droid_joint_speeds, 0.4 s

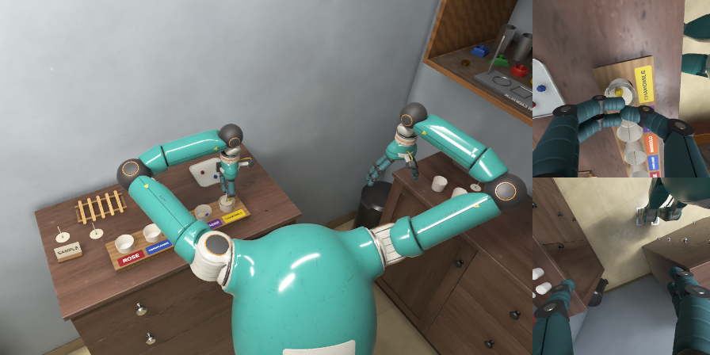R joints 55 132 -3 120 -40 98 126, 283 -336 209, 0 0 -100, 0 100 0, 126, tips 0 -75 146, 12 74 147, -12 74 147. L joints 112 70 -65 119 -69 101 -95, 393 170 89, -3 6 -100, -99 -13 2, 0, tips 0 7 129, 12 -4 130, -12 -6 130. Torso joints 431. Base. Camera -595 227 1099, 71 -13 -69, -15 -99 4

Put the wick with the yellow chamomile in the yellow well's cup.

[0.02, 0.00, 0.00, 0.00, 0.01, 0.01, 0.00, 0.00, 0.000, 0.000, 0.000, 0.000, 0.000, 0.000, 0.000, 0.000, 0.000, -0.07, 0.01, -0.12, 0.09, -0.13, -0.15, 0.02, 1.00, 0.000, 0.000, 0.000, 0.000, 0.000, 0.000, 0.000, 0.000, 0.000, -0.003, 0.000, 0.000, 0.000]
